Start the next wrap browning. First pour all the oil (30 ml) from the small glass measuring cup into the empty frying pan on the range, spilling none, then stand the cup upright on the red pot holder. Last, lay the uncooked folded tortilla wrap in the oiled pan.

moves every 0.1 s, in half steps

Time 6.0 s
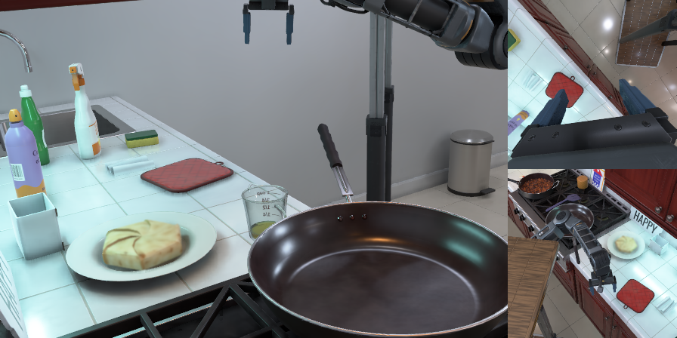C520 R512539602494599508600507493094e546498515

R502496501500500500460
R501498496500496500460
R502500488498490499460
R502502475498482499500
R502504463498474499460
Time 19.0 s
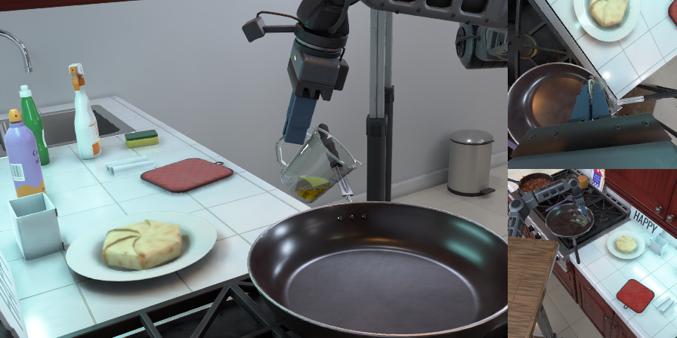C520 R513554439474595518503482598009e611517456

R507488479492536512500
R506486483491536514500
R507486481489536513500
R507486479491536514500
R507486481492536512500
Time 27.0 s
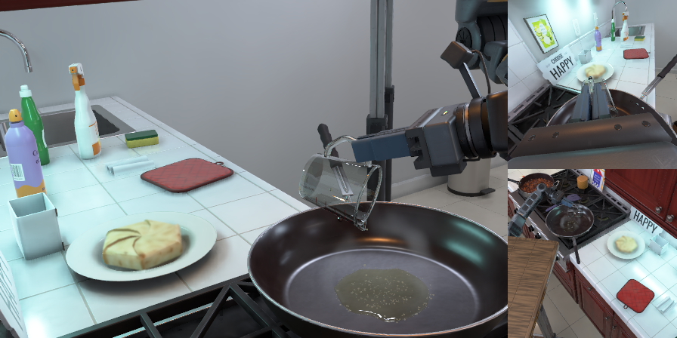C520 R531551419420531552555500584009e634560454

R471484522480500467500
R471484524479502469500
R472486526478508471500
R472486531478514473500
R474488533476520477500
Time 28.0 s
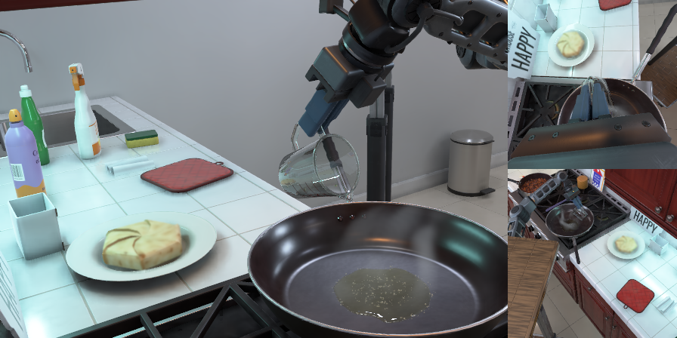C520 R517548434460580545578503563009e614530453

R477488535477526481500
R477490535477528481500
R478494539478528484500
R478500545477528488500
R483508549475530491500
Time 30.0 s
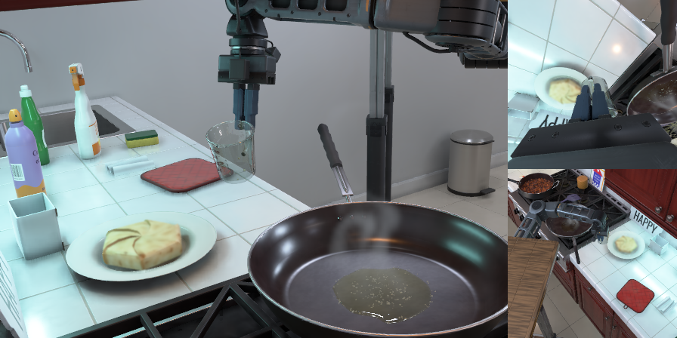C520 R494565498489597479591501458009e581515468

R461508611487516506500
R464506610490514505500
R464506610492512506500e431502552
R465508613491512507500e432506555
R463508612491514507500
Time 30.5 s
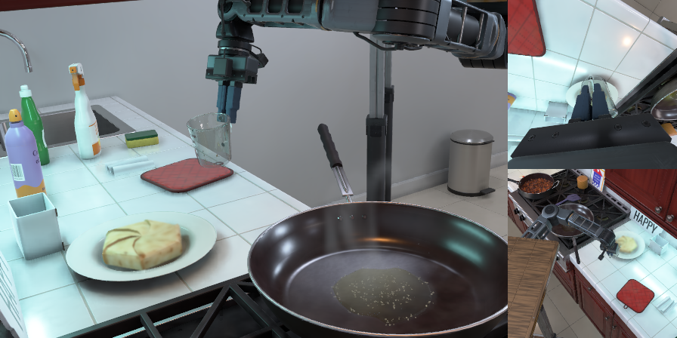C520 R485568527481594473585502447009e564514481

R463506612489514507500
R463506612492512506500
R465508613491512507500
R466508611491512507500
R466508611489512507500
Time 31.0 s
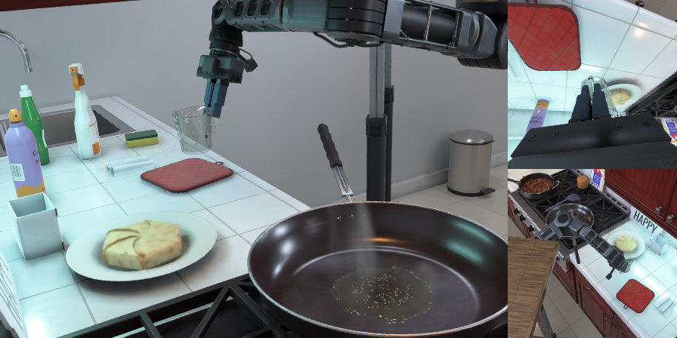C520 R475572555473591468578501438009e547514501

R467514607492512506500
R469524601494510506500
R474538588494506504500
R478550577497504503500
R482556564
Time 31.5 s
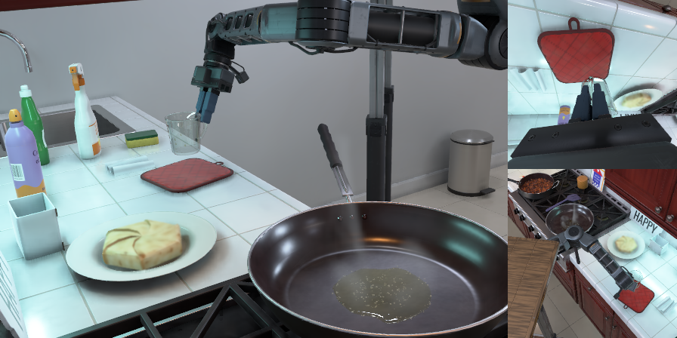C520 R467582579469589466574500433009e536519523

R486554552e479542548
R491542537e486534535
R496524524e490526524
R500506513e496508511
hold
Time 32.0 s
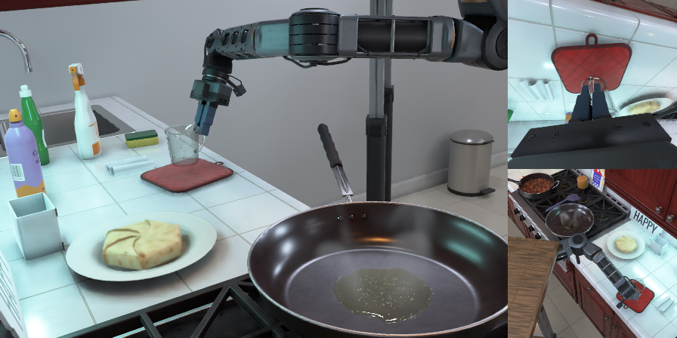C520 R465591586469589466574501433009e533527531

R502496501497500501500
R502494501
hold
R502498501
R502504501
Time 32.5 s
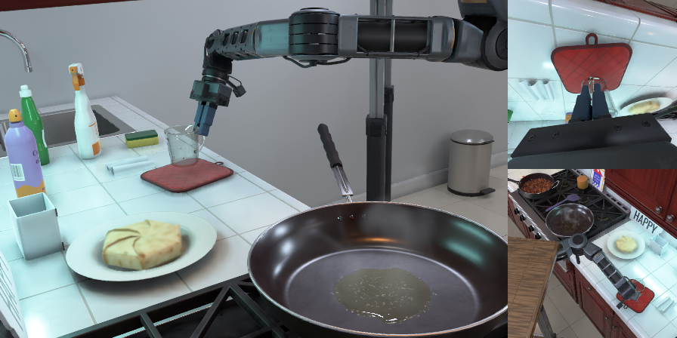C520 R465591586469589466574500433009e533527531

R504508501
R503506503
R503506503
R502506501
R502506501
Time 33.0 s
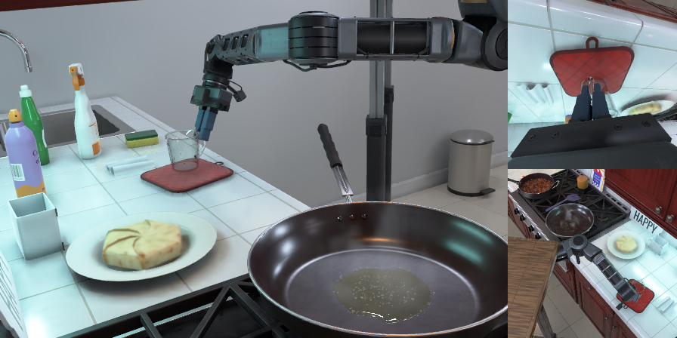C520 R465594586469589466574500433009e532528532

R502506501
R501506503
R502506501
R504504501
R504506501
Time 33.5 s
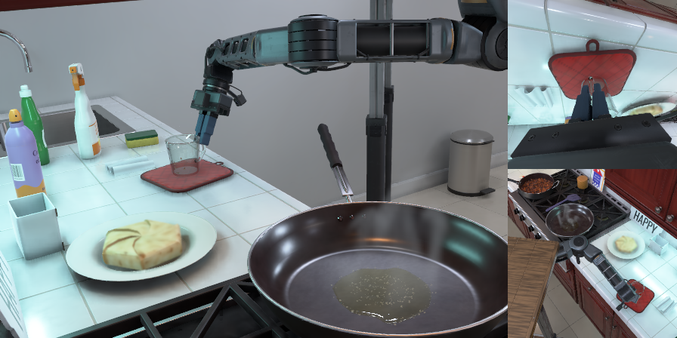C520 R465597586468588466574500433009e532530532

R503506503
R502494501
R502494501
hold
hold
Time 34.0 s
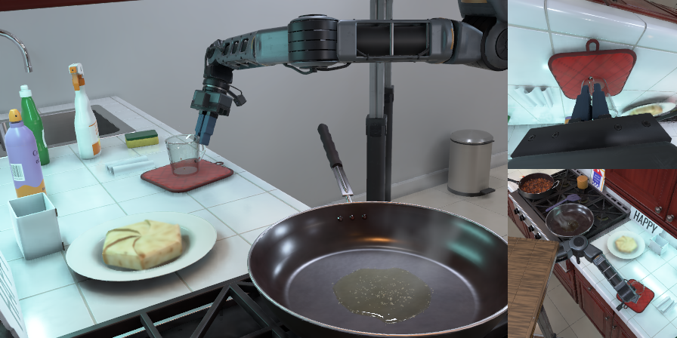C520 R465597586469588466574500433009e532530532

hold
hold
R504496501500500500531
hold
hold
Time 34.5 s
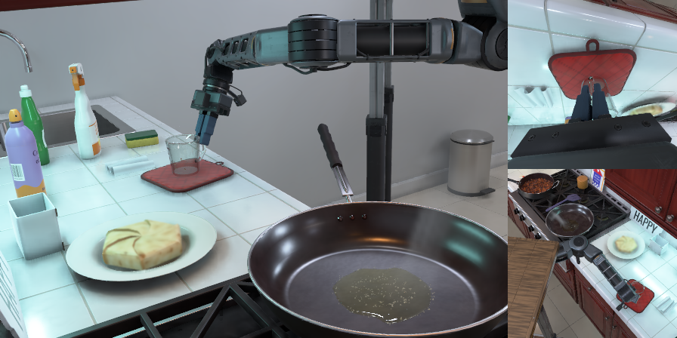C520 R465597586469589466574500433011e532530532

hold
hold
R501496503
hold
hold
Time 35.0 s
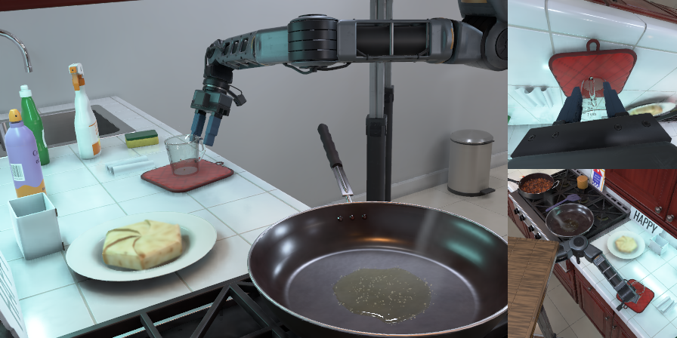C520 R465597586469588466574500433040e532530532

hold
hold
hold
hold
R504498499
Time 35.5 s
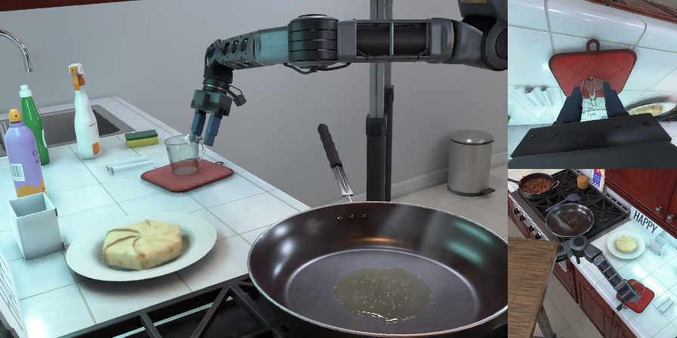C520 R465597586469588466574500433040e532530532

hold
hold
R504496501
hold
hold
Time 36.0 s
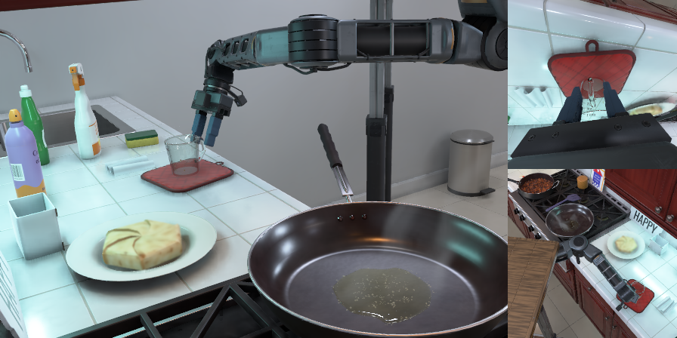C520 R466597586469588466574500433040e532530532

R503486503
R506470506
R512450513
R516430516
R516420508503498503500
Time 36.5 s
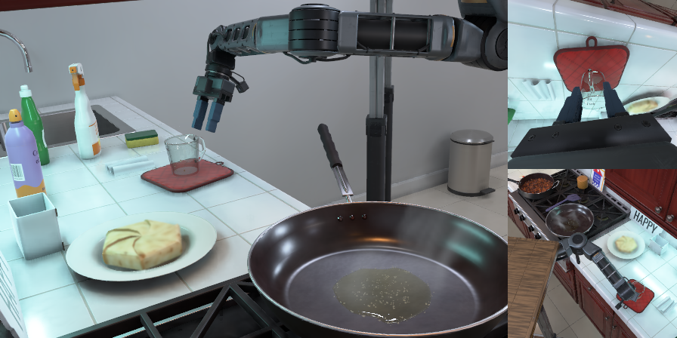C520 R468586588468588466574500433040e533525532

R515418488507494505526
R509436455512486508500
R502458422519480513500
R497474399524478517500
R495480392524476517500e548510387
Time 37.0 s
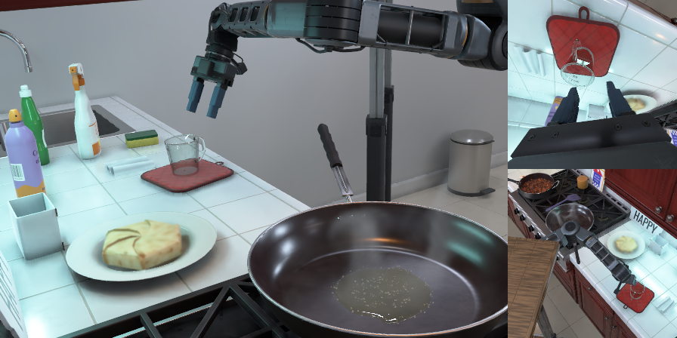C520 R468574571463589474582518446056e539518515

R494482394524476515500
R494482394524476515500
R494484394523476514500
R495488392521478514500
R495496392519480511500
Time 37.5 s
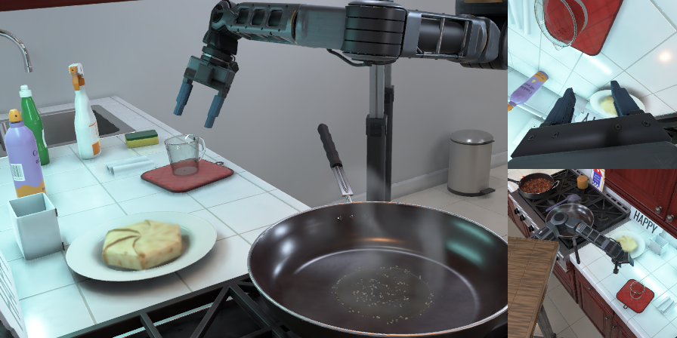C520 R466571543457589485588537470066e553522491

R496502391520480509500
R497510393517482506500e549536443
R497514393516482503500
R496522395513486500500
R498528396511486499500
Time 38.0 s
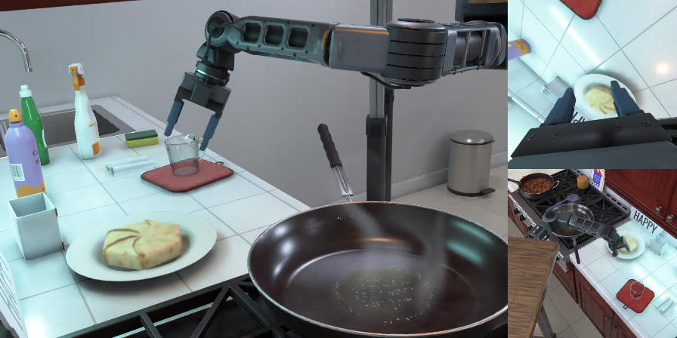C520 R464576515456589491590543489066e566530476

R497532398510488497500
R499534398510488495500
R499534398510490495500
R499534398510490497500
R499532406508490496500
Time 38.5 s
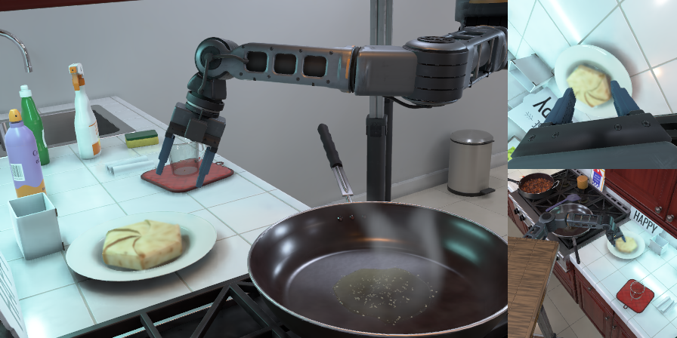C520 R462585488460592495592540502066e572537470

R498528419508490496500
R499520442505494498500
R501510460503496499500
R502502482
R502500494500498500500
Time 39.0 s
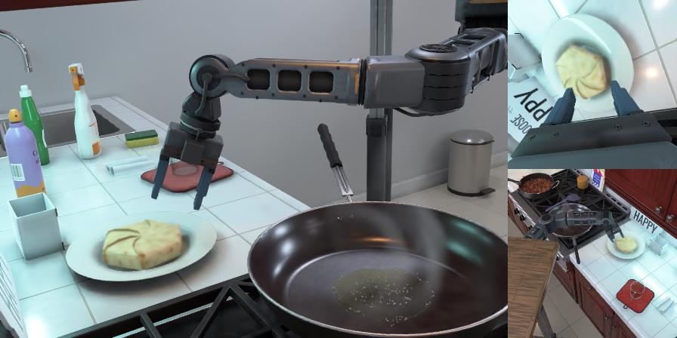C520 R462590476462593497592538508066e573540469

R502498501
hold
hold
hold
hold
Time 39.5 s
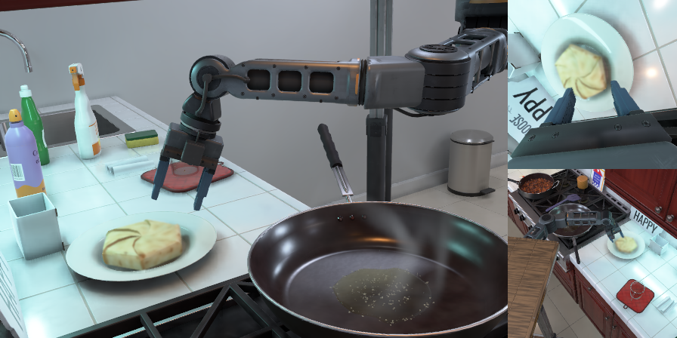C520 R462590476462593497592538508066e573540469

R499494502
hold
hold
R499498502
R495510502501500498500
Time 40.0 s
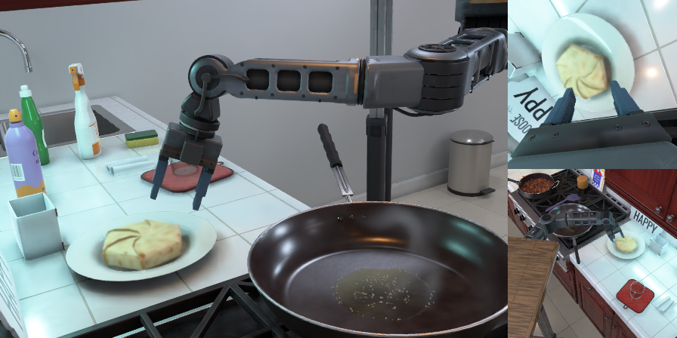C520 R461590476462593497592538508066e573540470

R490526505501500496500
R483542505500500494500
R480550504501500492500
R477552505501500492500
R480546504500500494500
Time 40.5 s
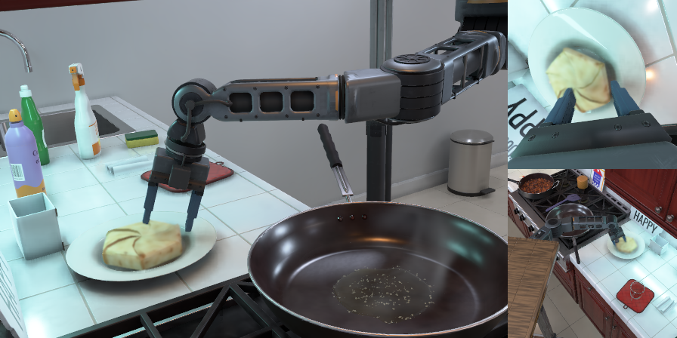C520 R456602477468595498594532508066e565545476

R484534503
R487520500
R487512500
R489508501498500499460
R495504502500500500460
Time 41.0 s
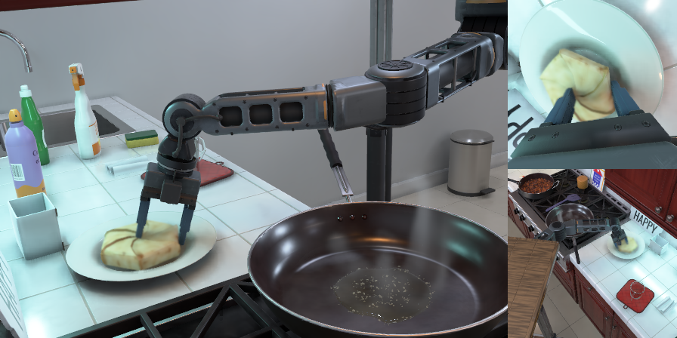C520 R452608477470595497595530508066e560548481

R499500502500500500490
R504500499500500500490
R508502503500500500490
R510504501500500500490
R509504503500500500490
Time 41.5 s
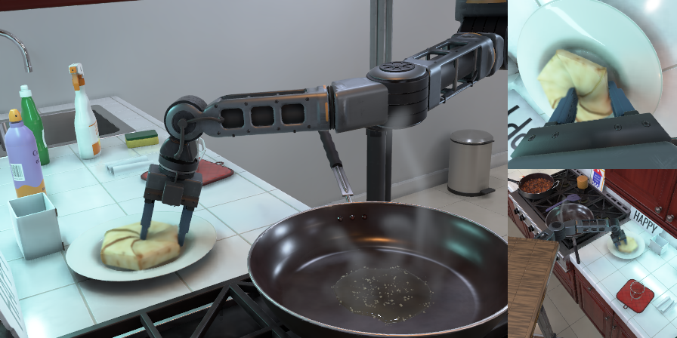C520 R453609477469595498595531508054e561548480

R509504503500500500490
R510504501500500500490
R508506501500500500490
R508506501501500498490
R508504503499500497490
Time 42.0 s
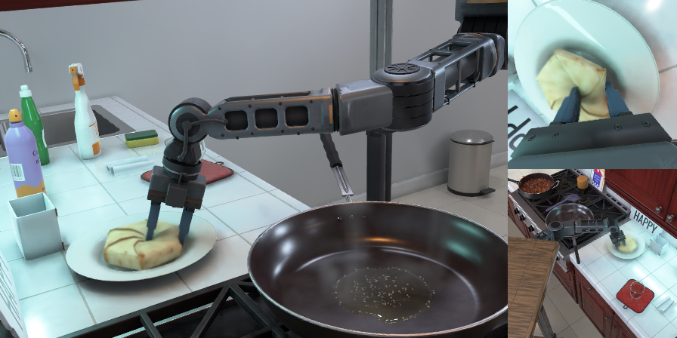C520 R454610477469595498595531508042e563549479

R506502502499500497490
R504502501501500498490
R504502501501500498490
R504502501501500498490
hold
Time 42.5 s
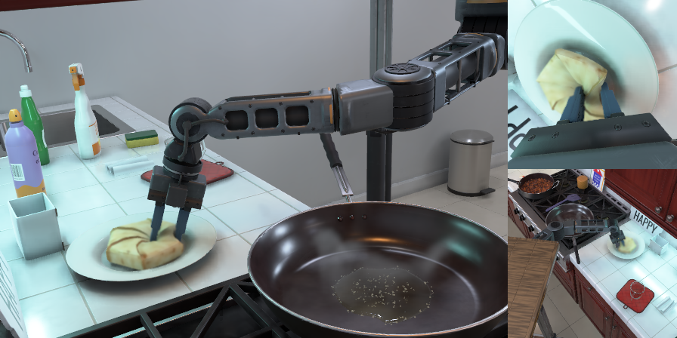C520 R455609477468595498595532508031e563549478

R506502502501500498490
R506502502499500497490
R504502501499500497490
R503502503501500498490
R503504503501500498490
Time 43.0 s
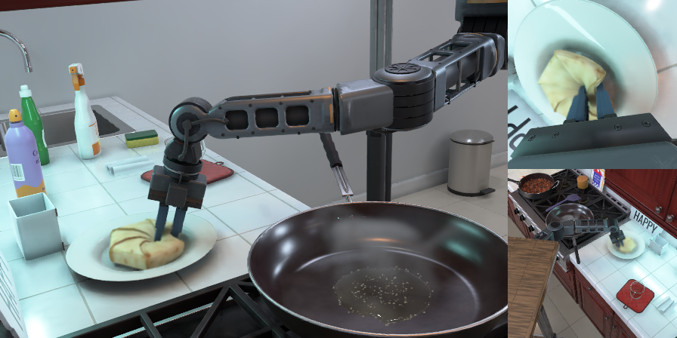C520 R455609477469595498595531508015e563549478

hold
hold
R502486501499500504500
R499466502499500508500e517498487
R498446499500500513490
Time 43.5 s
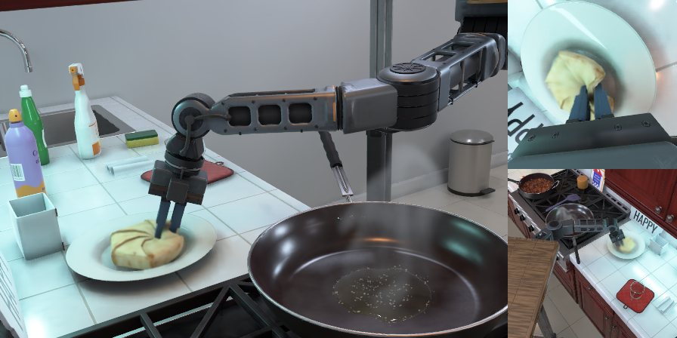C520 R454606477465594498593535508011e564548477

R498430499499498516500
R504420495498496518497
R511416493496496518500
R525408483497492516500
R538402477497488514500
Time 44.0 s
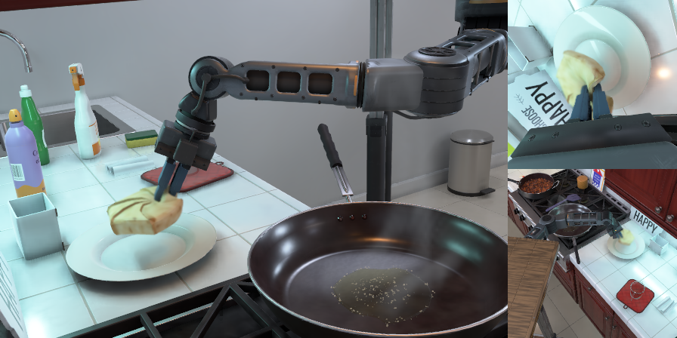C520 R458586474453588493587548511010e573541470

R546396471497484514500
R551396469498482512500
R558406461499478510504
R568418451497474509500e563468471
R575440443497468508500
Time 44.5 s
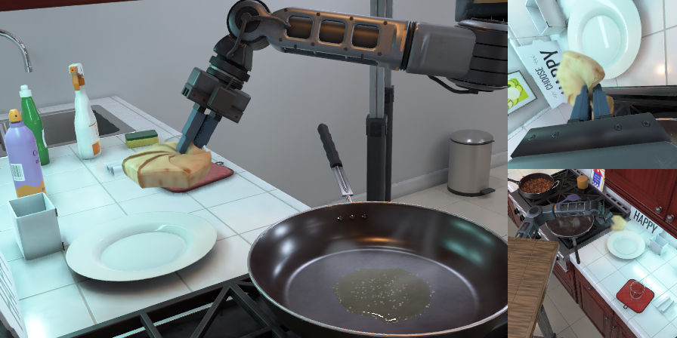C520 R472563463447583482578556527011e589530461

R578460440498464506500
R579478438499462504500
R577488438497460501500
R577496438498460499500
R577496438498460499500
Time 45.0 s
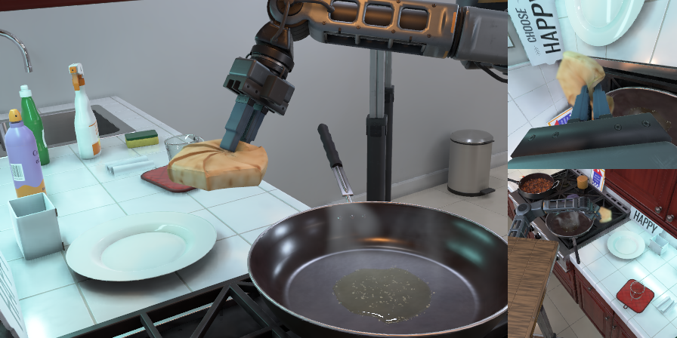C520 R492560447455582464564557551011e604526456

R579494436499462502500
R579494438499462502500
R580496441497462501500e545500492
R580496441498460499500
R580498441500460500500
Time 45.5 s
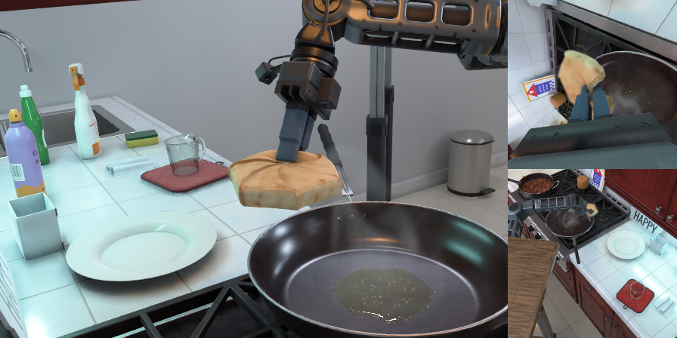C520 R512560430470581450542558570010e617525453

R578504440498462499500
R572522445498466499500
R565542453498472499500
R554552461497478501500
R544554471497484501500
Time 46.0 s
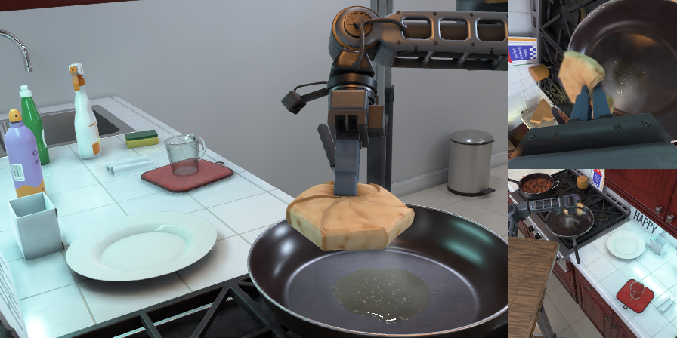C520 R528570417484581444522559578010e626528452

R530540481498490499500
R518526489500494500500
R508508496500496500500
hold
R499496502498500499500
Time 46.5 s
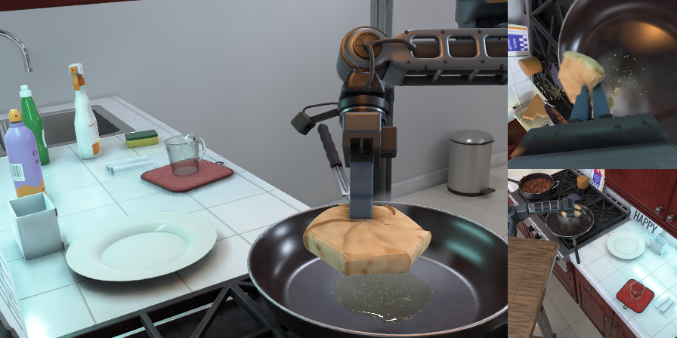C520 R532575414486581443519558579010e629531452

hold
hold
R501494504
hold
hold
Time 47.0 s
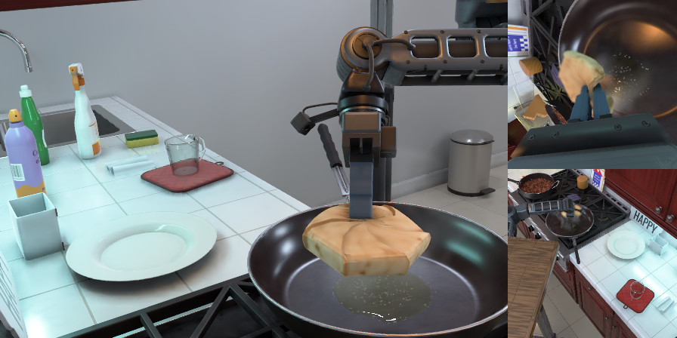C520 R532575414486581443519558579010e629531452

hold
hold
hold
hold
R504512506
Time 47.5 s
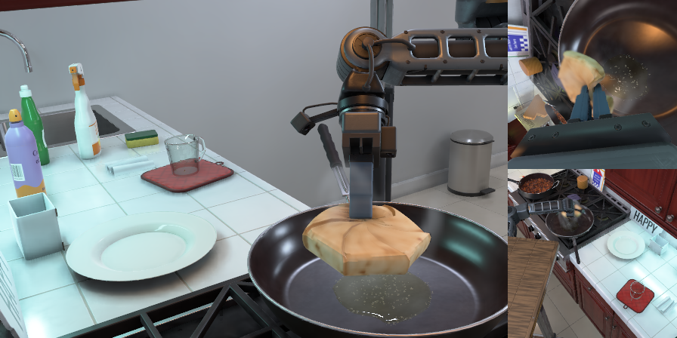C520 R532575414486581443519558579010e629531452

R509530510
R515548512497500501500
R516554514e516542497
R513552517
R509546518498500499500
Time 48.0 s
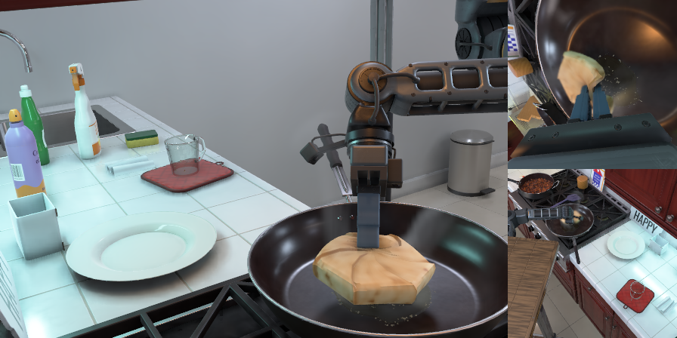C520 R535589417486581443519559578010e633539452

R507540517
R506538519
R504532518
R502524513
R502512507
